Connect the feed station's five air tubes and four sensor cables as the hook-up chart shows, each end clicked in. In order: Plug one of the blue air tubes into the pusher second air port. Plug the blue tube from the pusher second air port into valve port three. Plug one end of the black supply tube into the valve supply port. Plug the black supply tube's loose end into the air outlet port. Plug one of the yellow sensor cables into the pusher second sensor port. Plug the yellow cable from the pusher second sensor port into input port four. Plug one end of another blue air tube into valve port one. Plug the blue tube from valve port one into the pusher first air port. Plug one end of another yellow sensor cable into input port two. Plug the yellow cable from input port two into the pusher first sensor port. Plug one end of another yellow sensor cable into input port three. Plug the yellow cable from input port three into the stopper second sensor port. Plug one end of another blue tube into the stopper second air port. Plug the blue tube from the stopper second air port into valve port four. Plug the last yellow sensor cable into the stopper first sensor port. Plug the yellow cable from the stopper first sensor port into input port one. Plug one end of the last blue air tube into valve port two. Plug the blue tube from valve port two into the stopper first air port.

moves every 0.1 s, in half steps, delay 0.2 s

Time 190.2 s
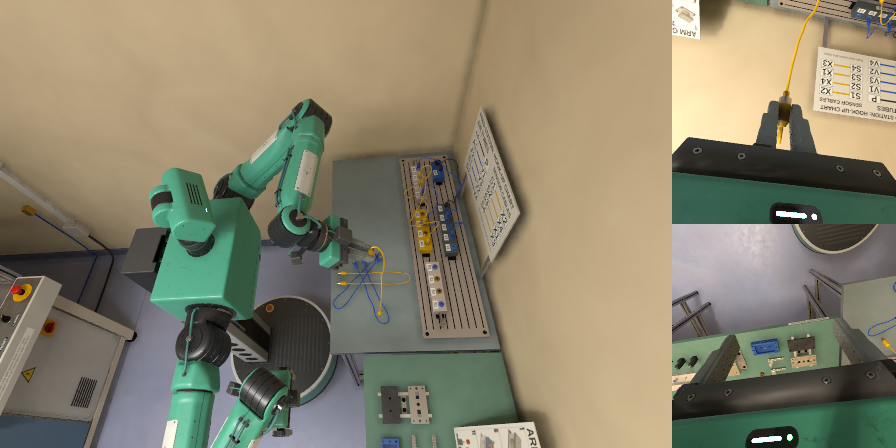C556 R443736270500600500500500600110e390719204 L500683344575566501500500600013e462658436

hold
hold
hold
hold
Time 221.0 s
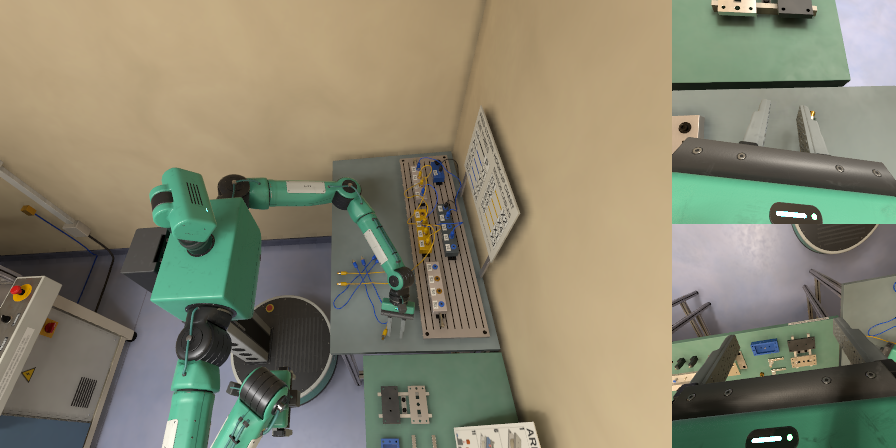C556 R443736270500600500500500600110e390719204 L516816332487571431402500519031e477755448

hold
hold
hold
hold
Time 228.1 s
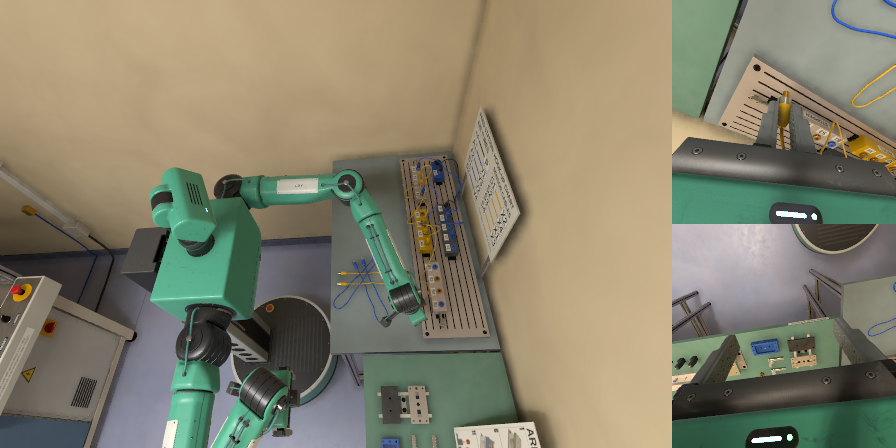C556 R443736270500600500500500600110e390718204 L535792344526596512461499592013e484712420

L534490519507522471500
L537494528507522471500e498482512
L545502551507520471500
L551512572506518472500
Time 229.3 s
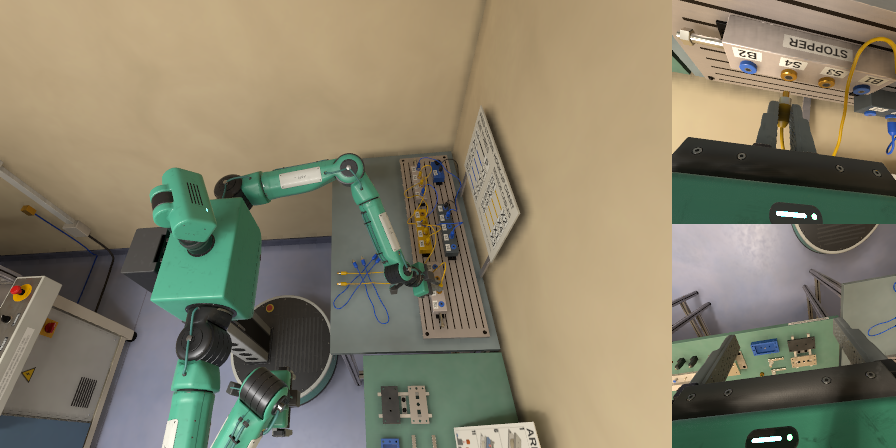C556 R443736270500600500500500600110e390719204 L559801371571570504494500600013e484715441

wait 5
L497498503
hold
hold
hold
L498500501499500498500
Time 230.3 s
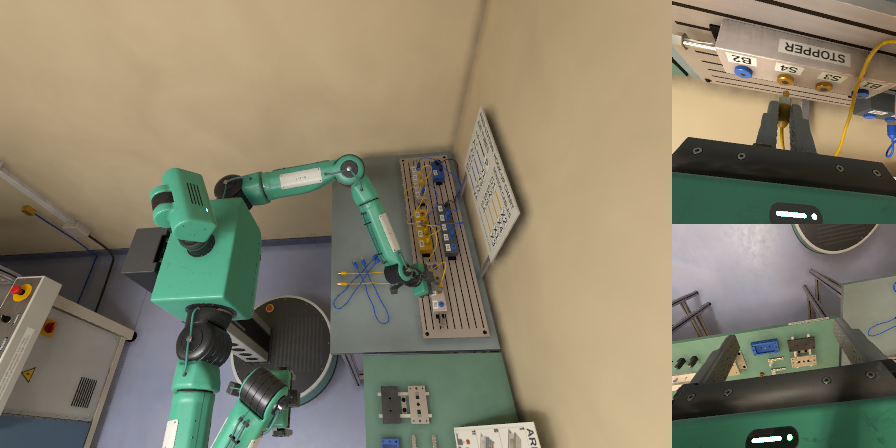C556 R443736270500600500500500600110e390719204 L559803372572570504495500600013e484716441

L497502499500500496500
L497506497500500494500
L497508497500500496500
L496510500
L496508502
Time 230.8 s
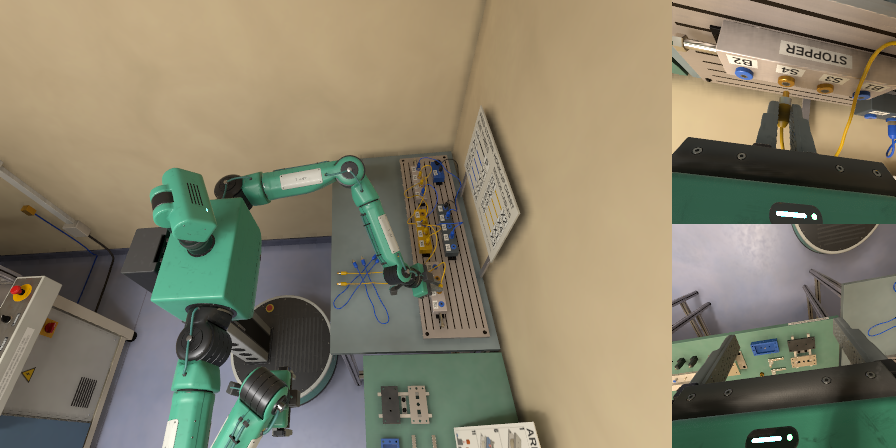C556 R443736270500600500500500600110e390719204 L559804371573568504495500600013e484717441

L497506503
L502502504
L503500503
L502502504
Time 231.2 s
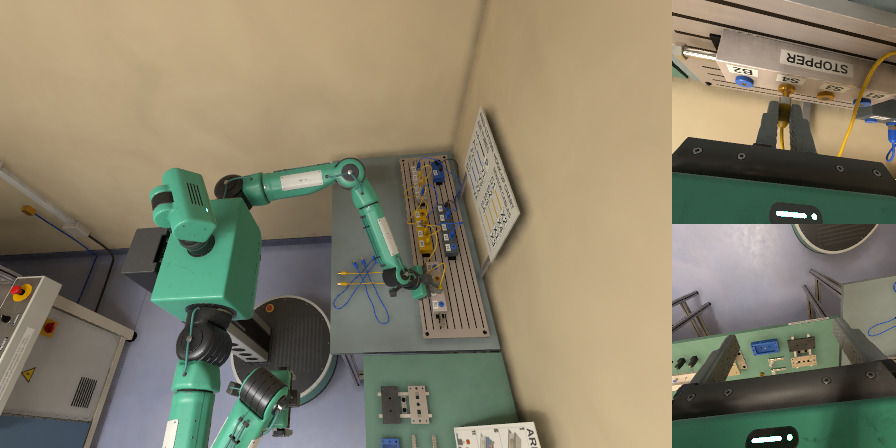C556 R443736270500600500500500600110e390719204 L559806371574567504494500600013e484719440

L501504502
L499508503
L499510503
L499514503
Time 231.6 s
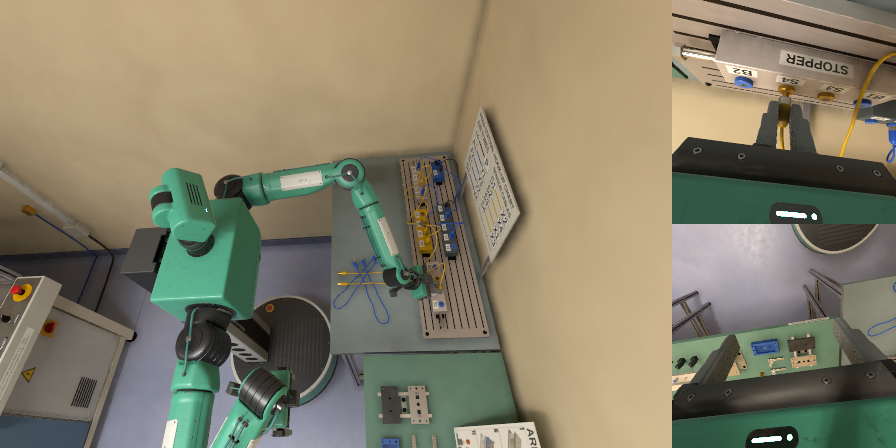C556 R443736270500600500500500600110e390719204 L559806371574567504495500600013e484720440

L499518503e501510491
L499520503e502508490
L501524502
L501526502
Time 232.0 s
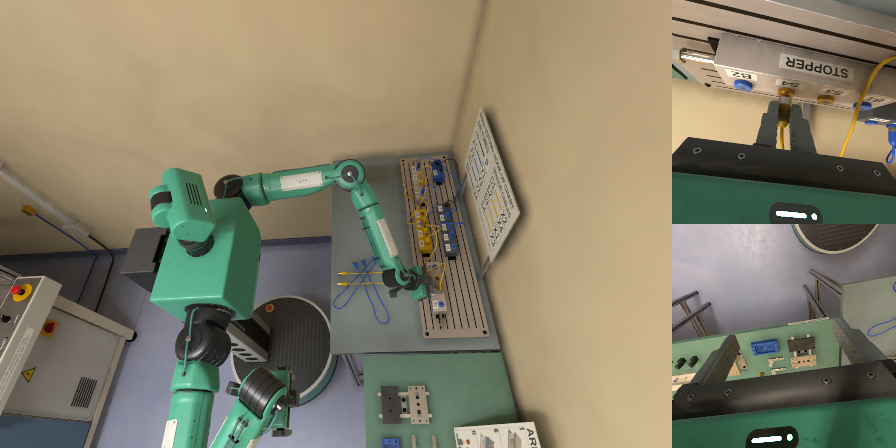C556 R443736270500600500500500600110e390719204 L559807371575567504494500600013e484720439

L499524503
L499530503
L499534503
L501502502499500503500
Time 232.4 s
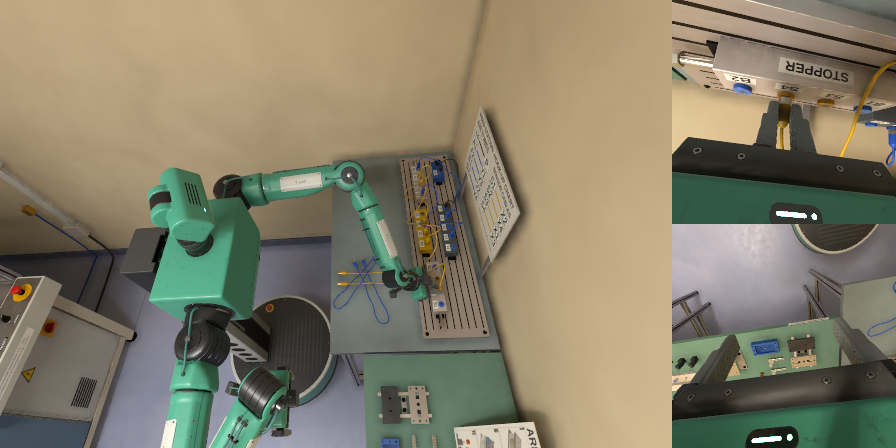C556 R443736270500600500500500600110e391719204 L559808371575566504494500600013e484721439

L499500503500500504500
hold
hold
hold
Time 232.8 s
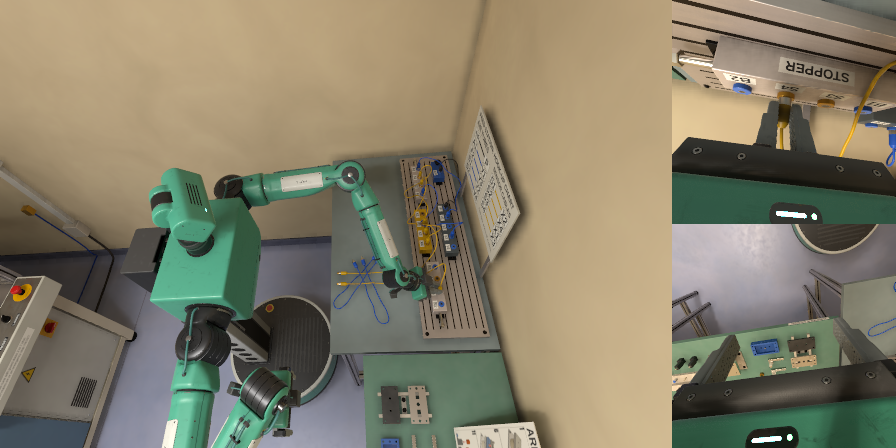C556 R444737270500600500500500600110e391719204 L560808371574567504494500600013e484721439

hold
L496498502501500502500
L496494502
L496496502
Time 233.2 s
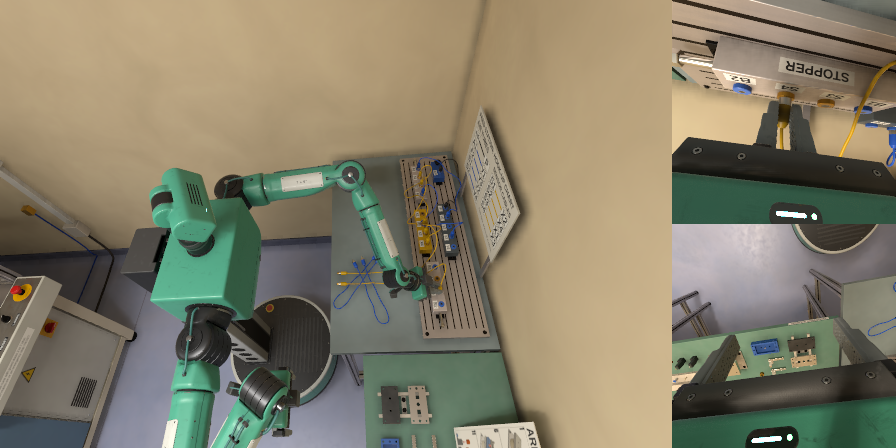C556 R443736270500600500500500600110e390719204 L560808371575566504494500600013e484721440

L496498502
hold
hold
hold
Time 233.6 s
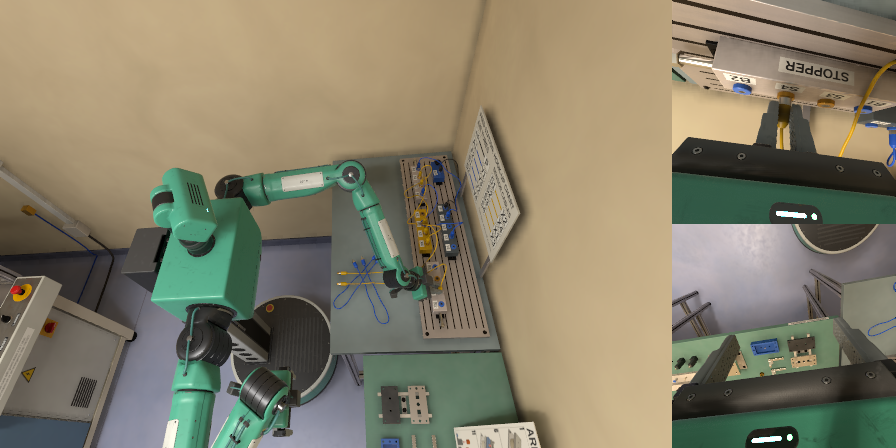C556 R443736270500600500500500600110e390719204 L560808371574567505494499600013e484721440

L497500503499502503518
L494498502
L487486501
L477472501e499478507
L461456501499500503500e498460510
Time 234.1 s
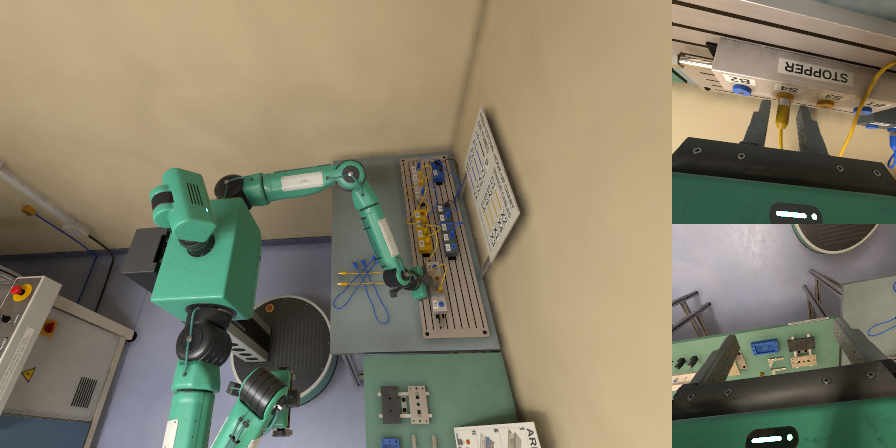C556 R443736270500600500500500600110e390719204 L559808371573568504495500600031e484721440

L451442501500500506500
L442428500500500511500
L435420501500502515500
L438428506500510522500e483436537
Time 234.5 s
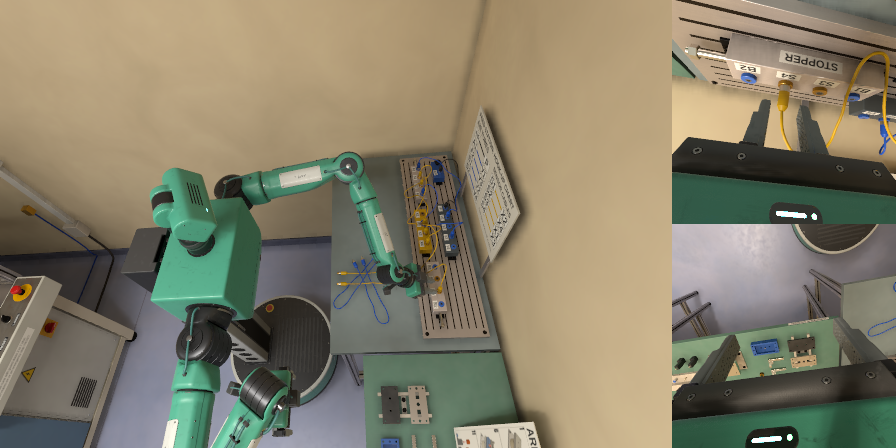C556 R443736270500600500500500600110e390719204 L552800371572569503495500600031e484713443

L444442512500518526500
L459466517500526526500
L472486520502530525500
L479498524503532523500
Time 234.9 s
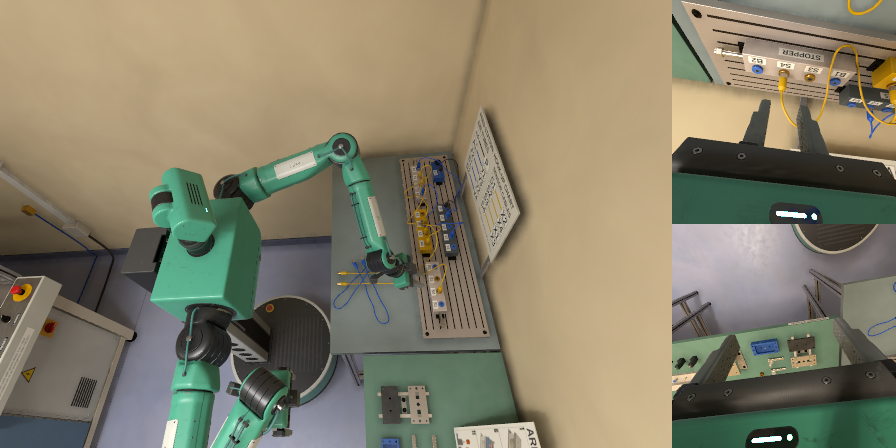C556 R443736270500600500500500600110e390718204 L540785372562579499503499600031e480700452

L481500523504532520500
L481502523504532520500
L481500521507532521500
L481502523508532520500
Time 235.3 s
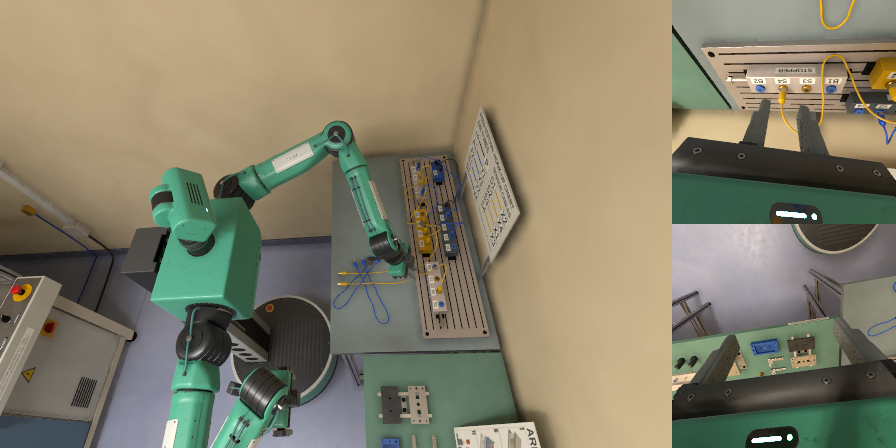C556 R443736270500600500500500600110e390719204 L535784376546588488525500597031e477698461

L483500522508532518500e496506512
L481502523509534518500e498506510
L481500523511534517500
L481502523513532516500
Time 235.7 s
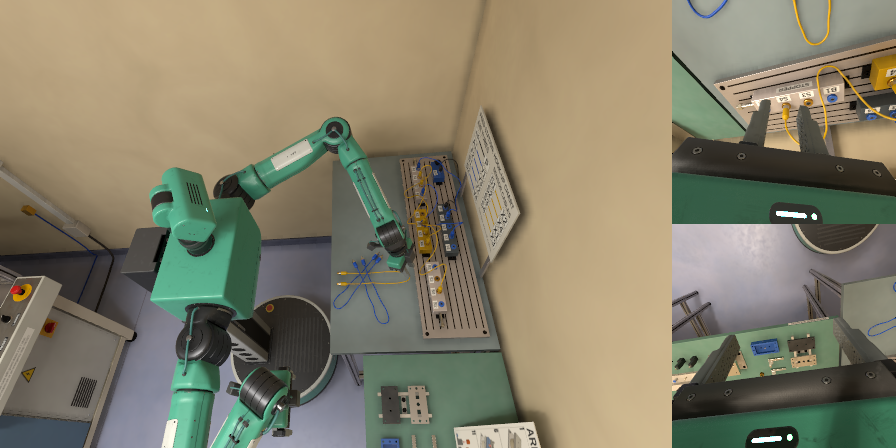C556 R443736270500600500500500600110e390719204 L532785380530594484548500588031e475699466

L481502523513532516500
L481502523513532516500
L481500523515532515500
L481502523516532513500
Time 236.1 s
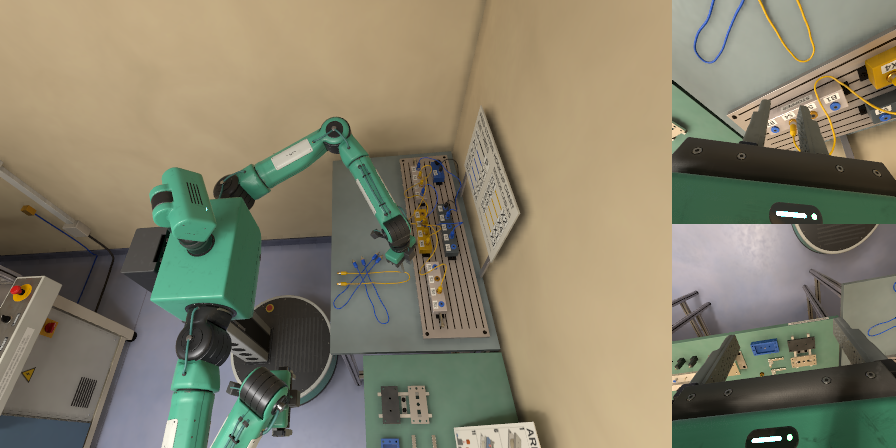C556 R443736270500600500500500600110e390719204 L528785384514598487568500574031e475700467

L481502523518532512500e507494480
L481502523518532512500
L481500521519532509500
L481502523519532509500
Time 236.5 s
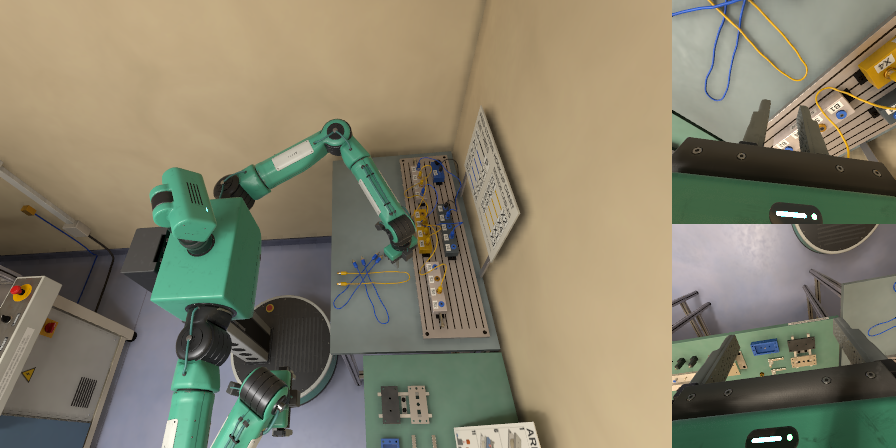C556 R443736270500600500500500600110e390719204 L525786389502600497583500555031e476701465

L484502524518532508500
L481504523520532507500
L481508523519532505500
L481512523521532504500
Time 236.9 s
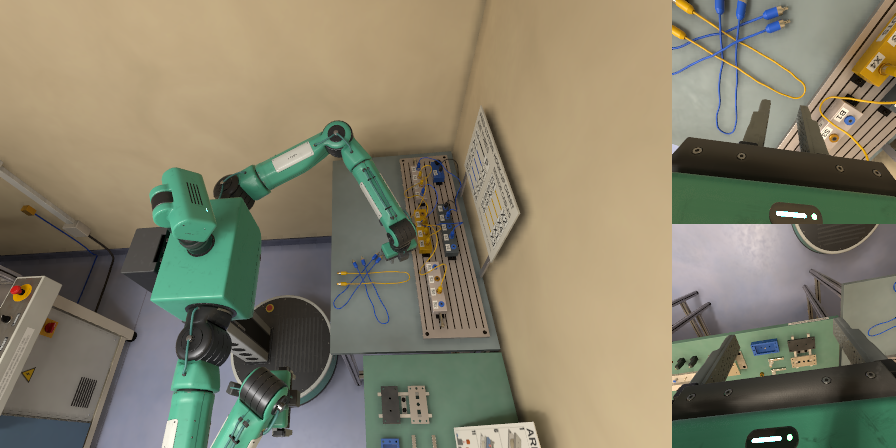C556 R443736270500600500500500600110e390719204 L521787393496599510594500534031e477700462

L481518523521532504500e507496475
L481520521520532502500e506492474
L481522523520532501500
L481522523522534500500
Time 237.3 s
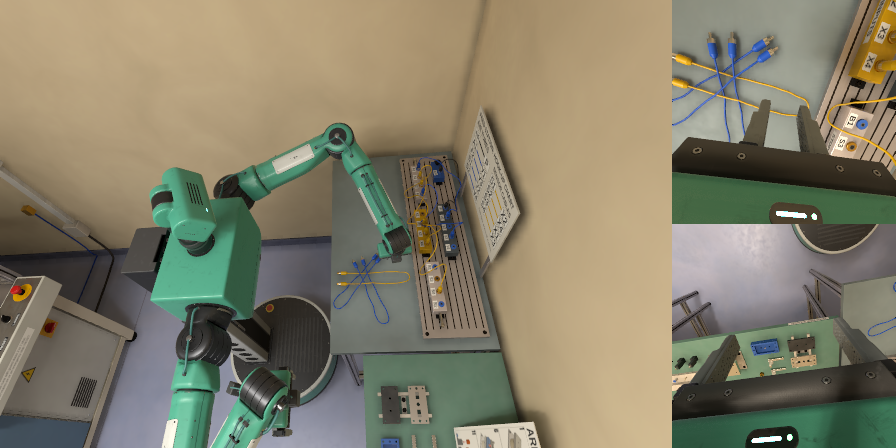C556 R443736270500600500500500600110e390719204 L517790398498596528600500507031e478698457

L481522523521534498500
L481522523520532496500
L481524523520532496500e506512489
L481524521519532494500e506526500
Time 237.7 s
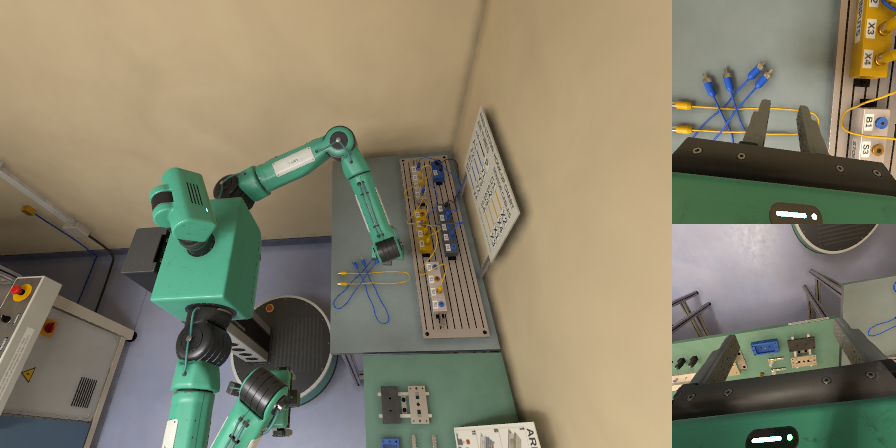C556 R443736270500600500500500600110e390719204 L514795402506591541599500486031e479698454

L481524523519532494500e506522498
L481524523518532492500e505530502
L481524521518532491500e505534507
L481528521518532491500e505538507
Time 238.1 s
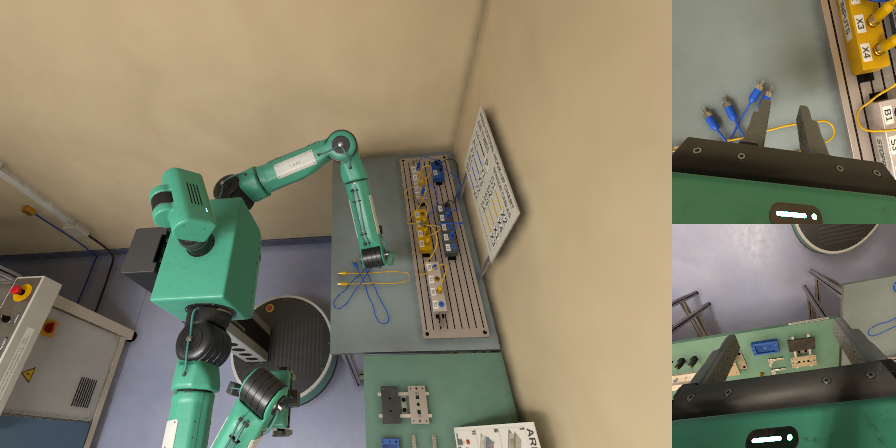C556 R443736270500600500500500600110e390719204 L511800407520584550593500463031e480701453

L482530520515530489500e503544512
L485542517511526491500e501566519
L488550514510518492500e503566512
L493544509507512495500
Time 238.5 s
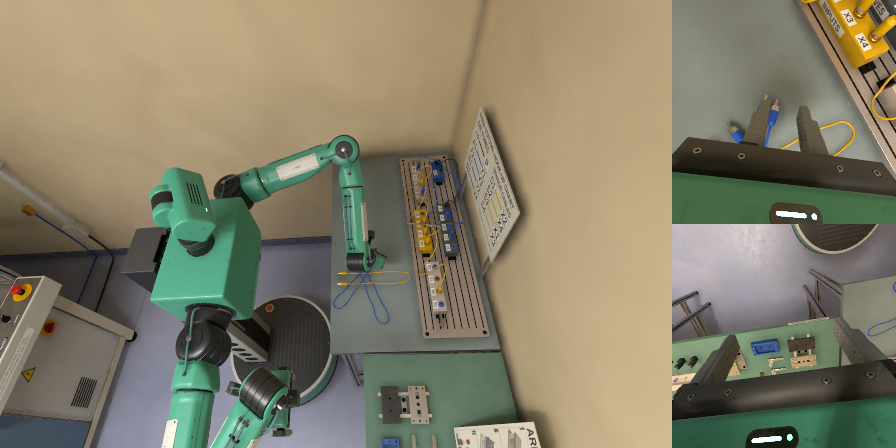C556 R443736270500600500500500600110e390719204 L507806411538575554582500442031e481709455

L495532504
L496516502
hold
hold
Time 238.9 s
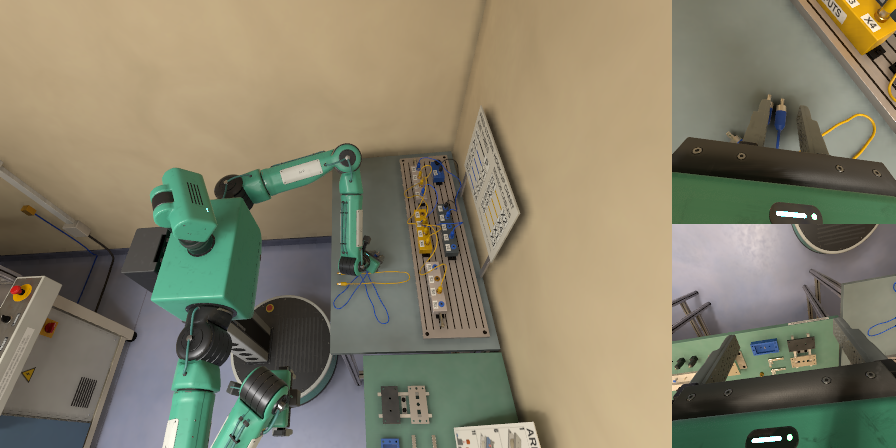C556 R443736270500600500500500600110e390719204 L506815413546571553576500435031e481719456

L493502494500498500487
L488506488500496500479
L486510486500496500500
L489510489500496500500
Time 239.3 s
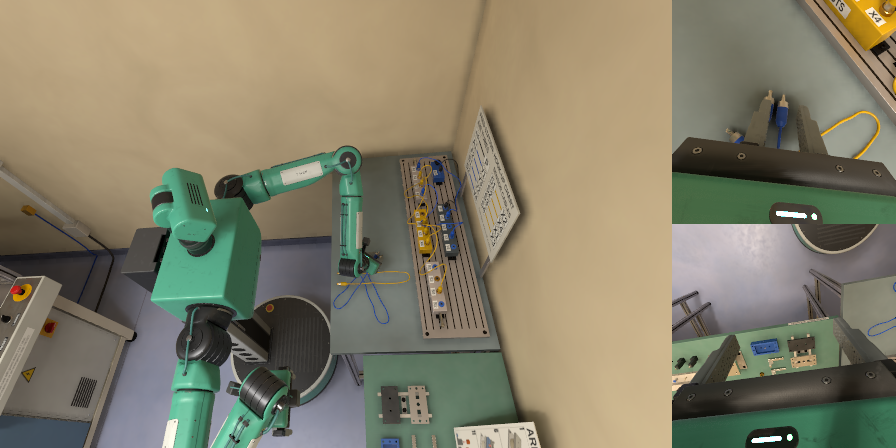C556 R443736270500600500500500600110e390719204 L505817412545571554576501435019e481720456

L491508495
L496508500
L496510502
L498514501499500498503
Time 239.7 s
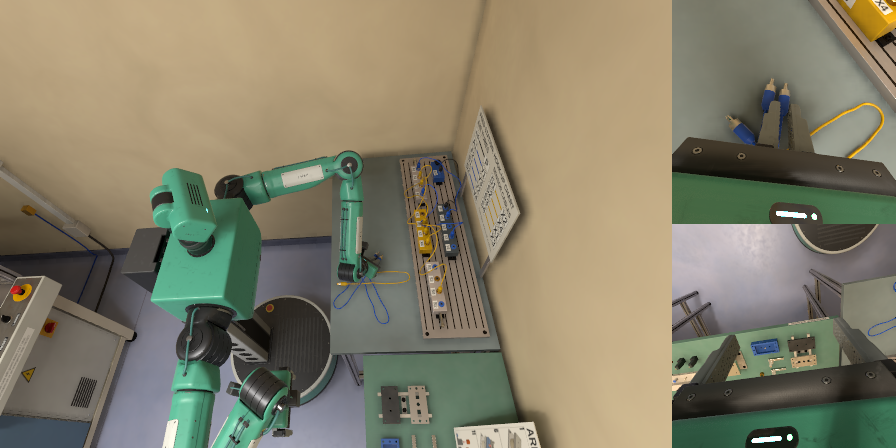C556 R443736270500600500500500600110e390719204 L503819409544571555578501437010e482723453

L498516501
L496516502500500500507
hold
L498502501500500500514
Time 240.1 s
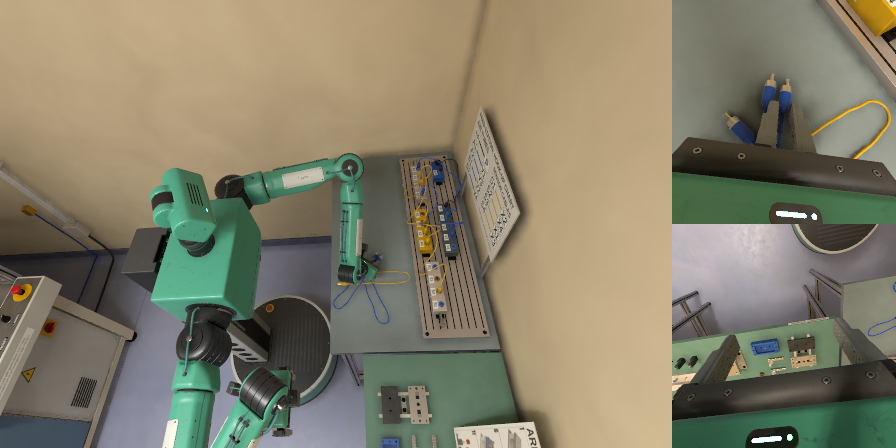C556 R443736270500600500500500600110e390719204 L503822409544571555578500437020e482725452

hold
L498498501500500500513
hold
hold
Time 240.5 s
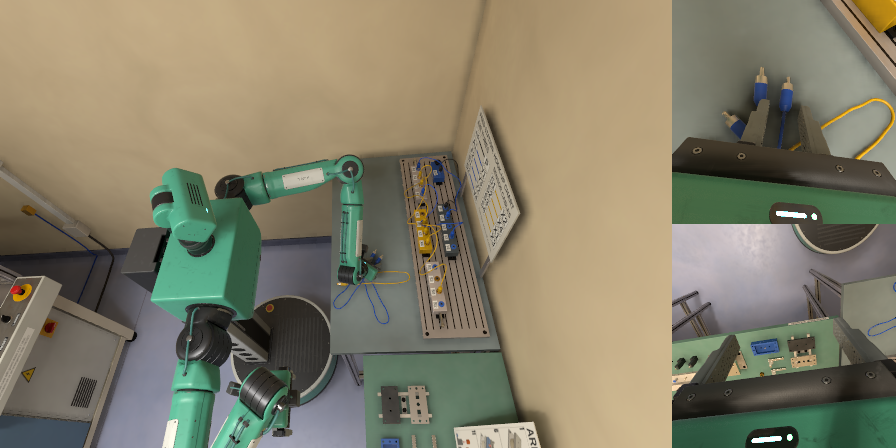C556 R443736270500600500500500600110e390719204 L503823409544571555578501437044e482726451

hold
hold
hold
hold
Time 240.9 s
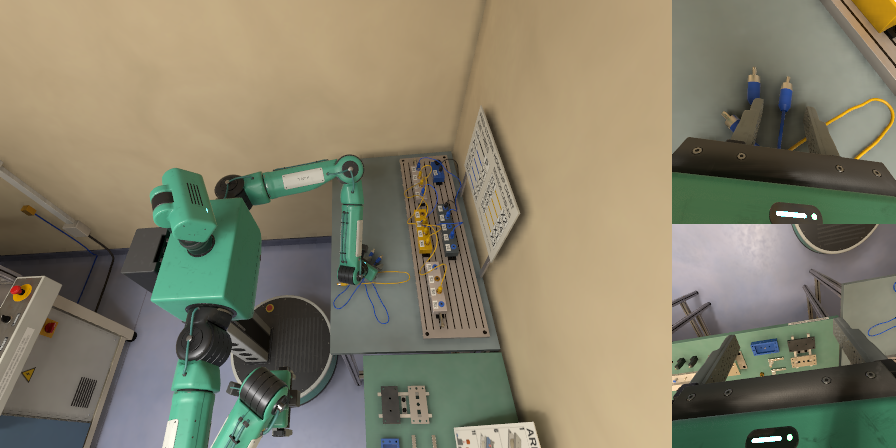C556 R443736270500600500500500600110e390719204 L503823409544571555578501437047e482726451

hold
hold
hold
hold
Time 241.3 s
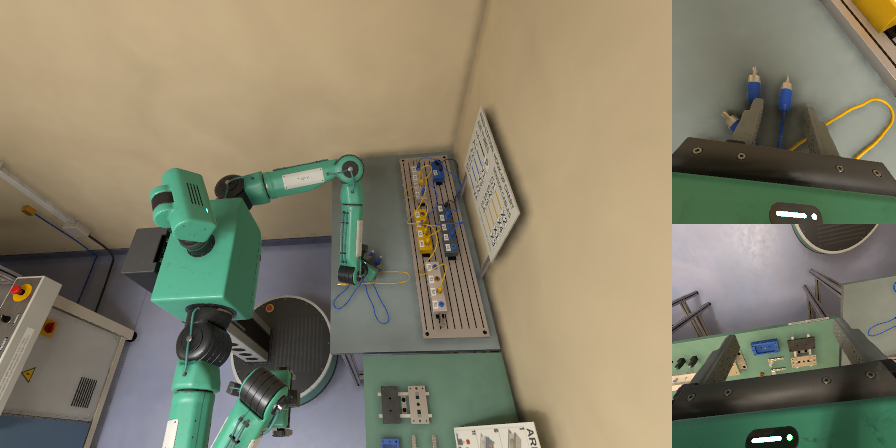C556 R443736270500600500500500600110e390719204 L503823409544571555578501437047e482726451

hold
hold
hold
hold
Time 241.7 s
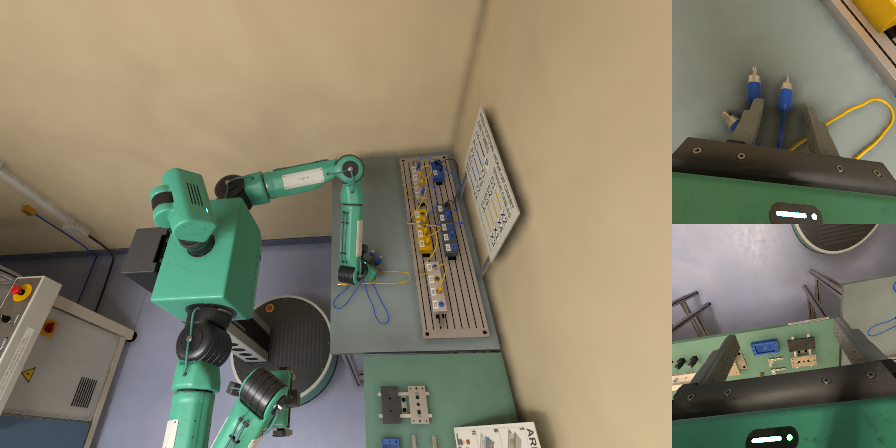C556 R443736270500600500500500600110e390719204 L503823409544571555578501437047e482726451

hold
hold
hold
hold
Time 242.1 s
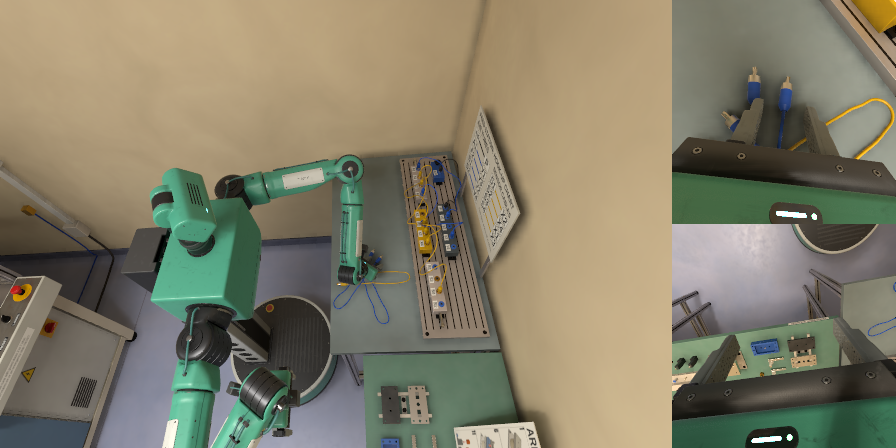C556 R443736270500600500500500600110e390719204 L503823409544571555578501437047e482726451

hold
hold
hold
hold
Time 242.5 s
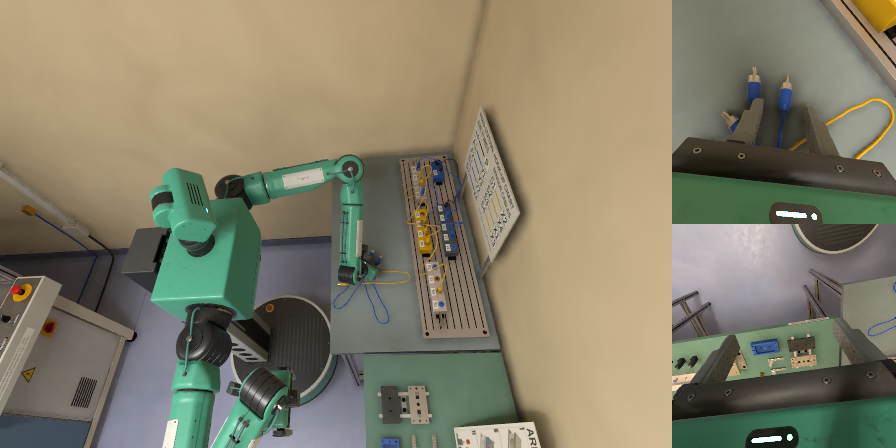C556 R443736270500600500500500600110e390719204 L503823409544571555578501437047e482726451

hold
hold
hold
hold
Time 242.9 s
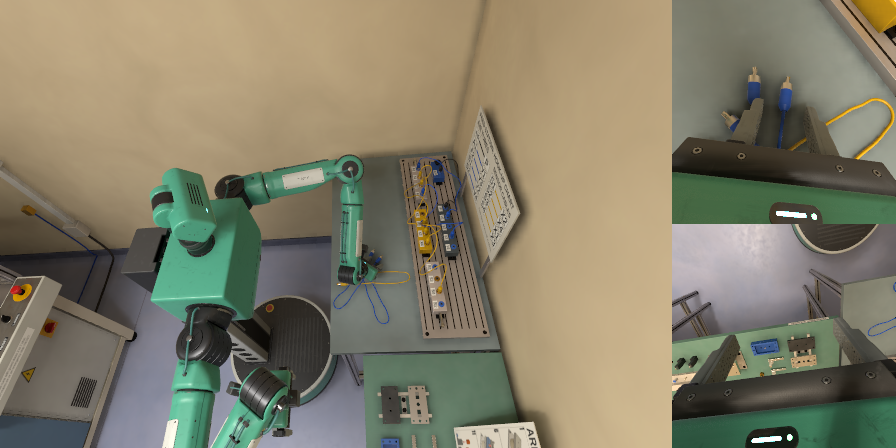C556 R443736270500600500500500600110e390719204 L503823409544571555578501437047e482726451

hold
hold
hold
hold
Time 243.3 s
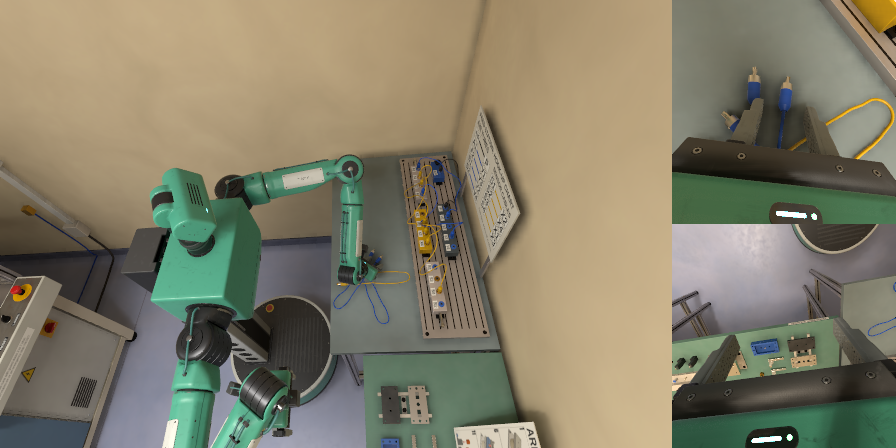C556 R443736270500600500500500600110e390719204 L503823409544571555578501437047e482726451

hold
hold
L502488504500500500493
L503476507500500500485
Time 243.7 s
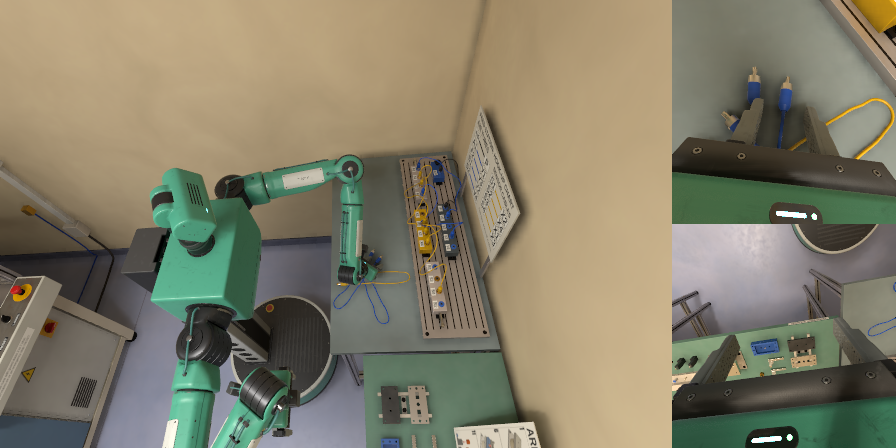C556 R443736270500600500500500600110e390719204 L503823409544571555578501437047e482726451

L508480514
L512494519498502501497
L513508516
L509516511e497520508
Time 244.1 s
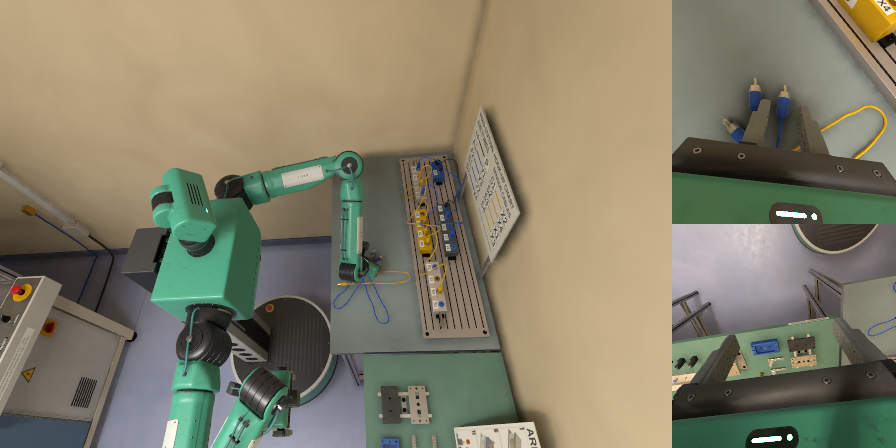C556 R443736270500600500500500600110e390719204 L504820411544571555578501437029e482723453

L503520507e496530510
L500518504e495536509
L499510503
hold
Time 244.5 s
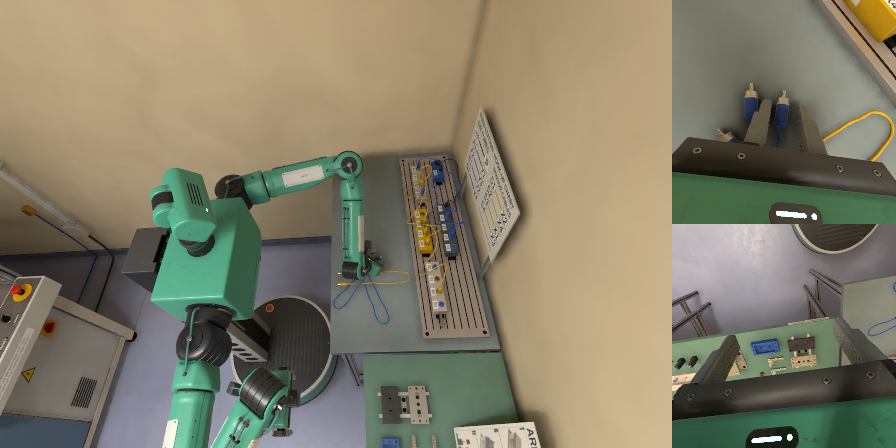C556 R443736270500600500500500600110e390719204 L507823413544571555577501437029e481726456

L498498501499500498470
hold
hold
hold
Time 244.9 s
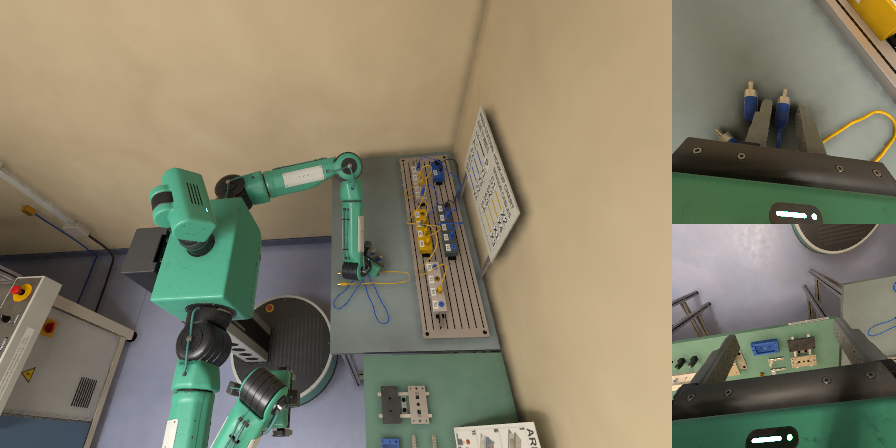C556 R443736270500600500500500600110e390719204 L506824413544571555577500437017e481729457

hold
hold
hold
hold
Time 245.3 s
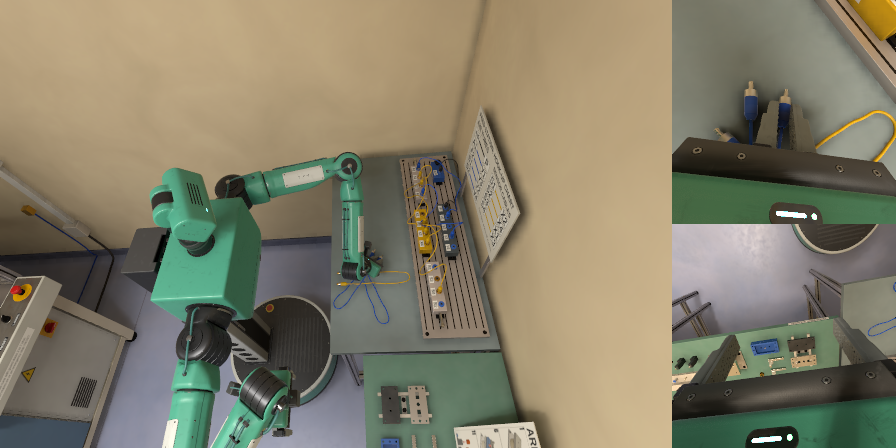C556 R443736270500600500500500600110e390719204 L506824413545571555577500437013e481729457

hold
hold
hold
hold
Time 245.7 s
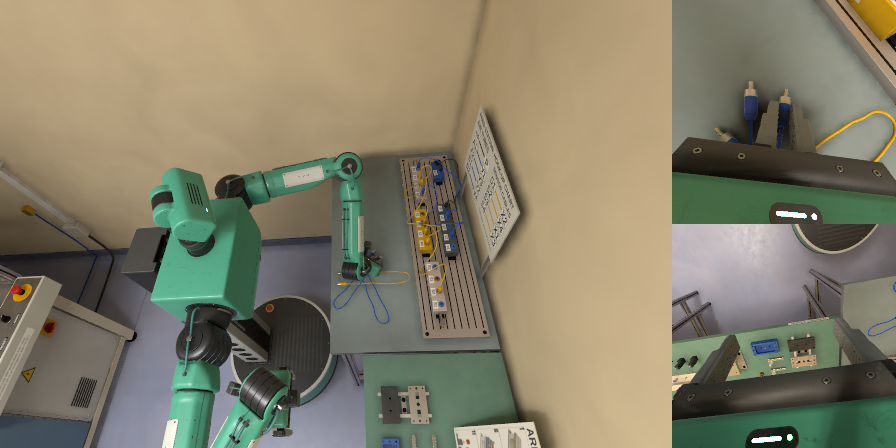C556 R443736270500600500500500600110e390719204 L506824413545571555577500437013e481729457

L498484501
L496466500498496501500
L492444497495492504500
L486430493492488508500
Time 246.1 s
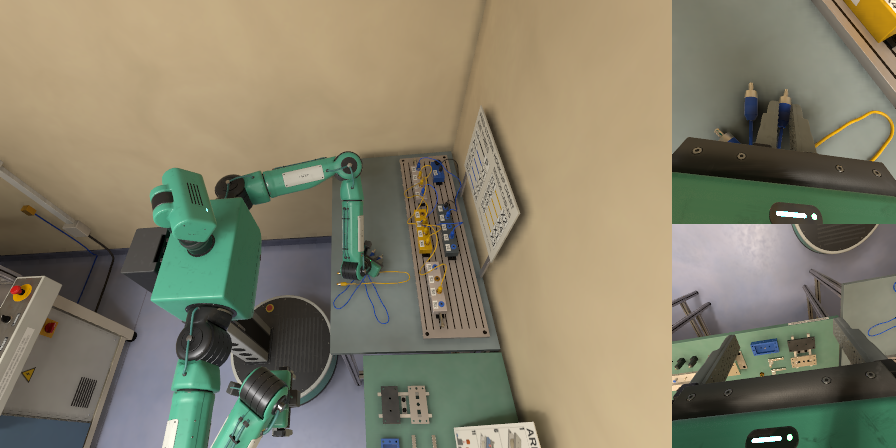C556 R443736270500600500500500600110e390719204 L506822413544571554577500437013e481728457

L481420486487480510500
L477420481481474512500
L476422478479470511500
L476424478479470511500e490468524
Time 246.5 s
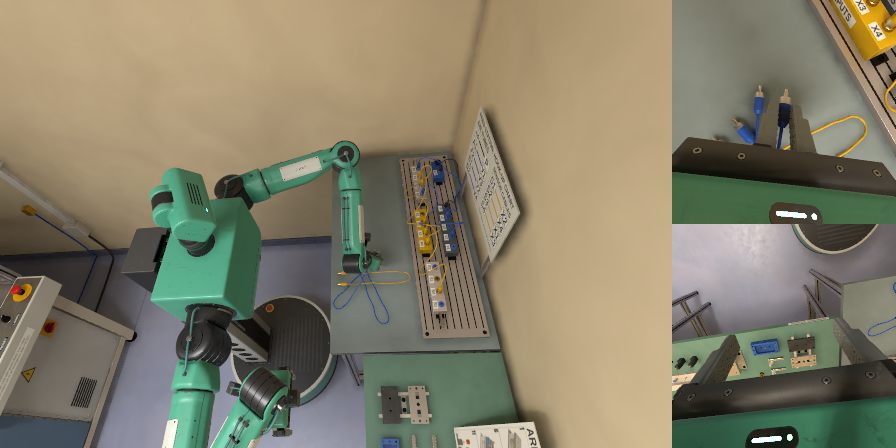C556 R443736270500600500500500600110e390719204 L503807410534578553584500446013e479721462

L476424478479470511500e491468519
L474426478476470510500e488472522
L474428478475470508500
L474426478476470505500
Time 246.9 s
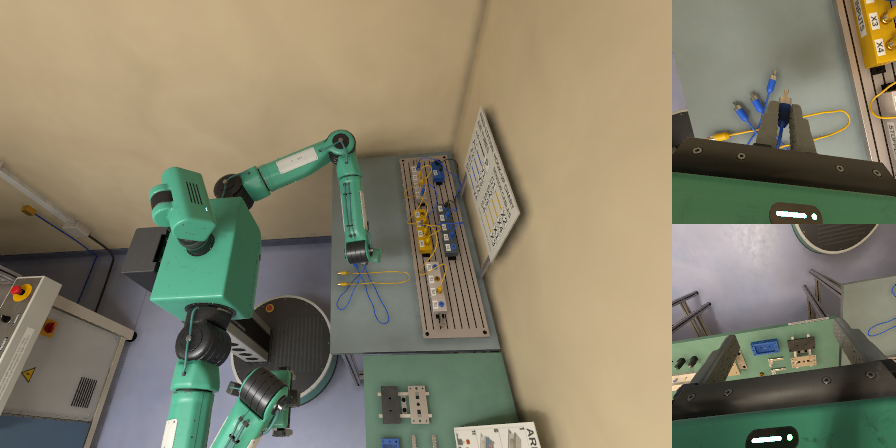C556 R443736270500600500500500600110e390718204 L499791405516588545594500465013e477714467

L476424478476470505500
L474426478476470504500
L474426478475470502500
L474428478475470502500
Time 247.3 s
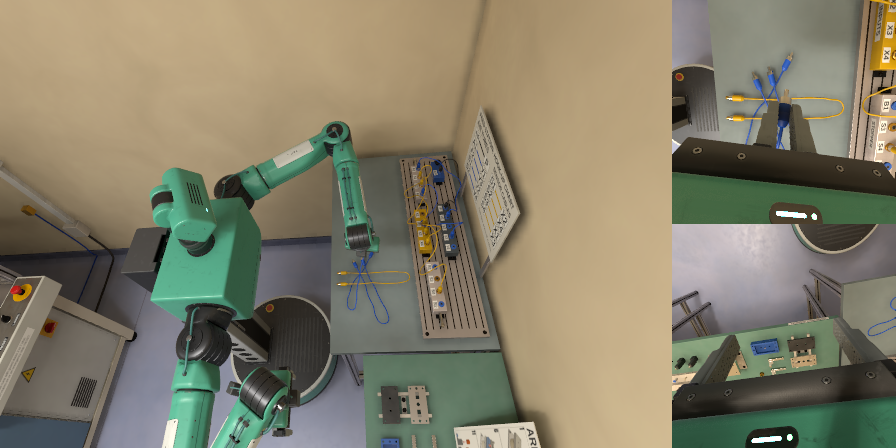C556 R443736270500600500500500600110e390719204 L493775400504595530599500487013e474709473

L476428478475472502500e483476522
L476426479476472499500
L479426485475470497500
L482426488474470495500
